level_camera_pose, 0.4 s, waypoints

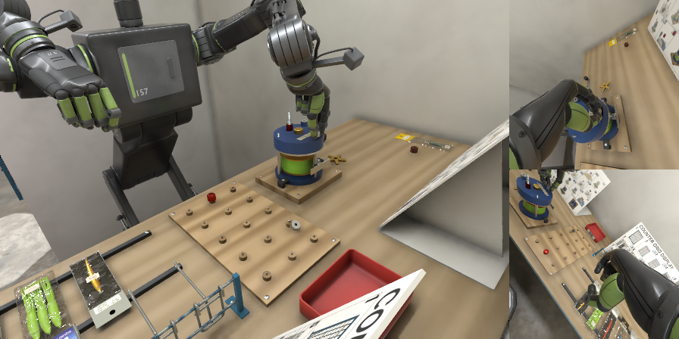R -279 175 467, 0 100 0, 92 0 -40, 13, tips 18 27 106, 18 67 108, 6 43 74, -10 40 66, -22 39 60. L 121 257 617, 1 100 0, -48 1 -88, 7, tips 15 -35 124, 24 -56 125, 6 -58 125, -10 -43 56, -22 -42 51. Base. Camera 408, -3 49 87, 100 7 0
R430544367500600500592500460013t500500500i500500500m500500500r500500500l500500500 L530564404501600500452501412007t500500500i500500500m500500500r500500500l500500500 B500500500

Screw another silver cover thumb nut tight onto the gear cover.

R430544367500600501592500461014t500499500i500501500l500500499 L530564404501600500452501412000t501478491i497510495m499512494
